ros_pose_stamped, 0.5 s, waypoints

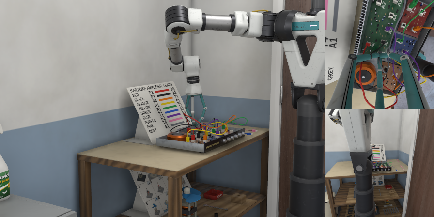R 75 -583 931, -12 -3 -99, -6 100 -2, 1, tips 0 -8 199, 5 2 198, -6 4 199. Base. Camera 1673 1065 1345, -64 -76 -15, -76 64 0
pose: {position: {x: 0.0752, y: -0.5825, z: 0.9312}, orientation: {x: 0.032, y: -0.998, z: 0.012, w: 0.061}}
gripper: {position: 0.0011}
thumb: {thumb_x: 0.0000, thumb_y: -0.0084, thumb_z: 0.1987}
index: {index_x: 0.0045, index_y: 0.0023, index_z: 0.1980}
middle: {middle_x: -0.0063, middle_y: 0.0038, middle_z: 0.1989}
base: {forward: 0.0000, left: 0.0000, turn_left: 0.000}

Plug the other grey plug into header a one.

pose: {position: {x: 0.0743, y: -0.5789, z: 0.9314}, orientation: {x: -0.041, y: -0.997, z: -0.014, w: -0.071}}
gripper: {position: 0.0001}
thumb: {thumb_x: 0.0000, thumb_y: -0.0057, thumb_z: 0.1977}
index: {index_x: 0.0035, index_y: 0.0019, index_z: 0.1979}
middle: {middle_x: -0.0027, middle_y: 0.0012, middle_z: 0.1978}
base: {forward: -0.0001, left: 0.0001, turn_left: 0.000}
